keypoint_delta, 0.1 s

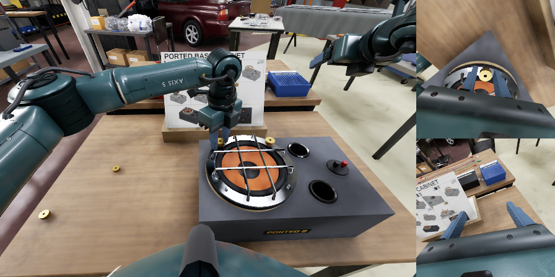R 328 158 455, 9 56 82, 99 2 -13, 90. L 33 336 354, 1 100 -1, 73 0 69, 34. Base. Head -2 43. Camera 535, 0 68 74, 100 0 0

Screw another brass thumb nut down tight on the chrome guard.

R500500500 L500501501480501512520499485 B500500500
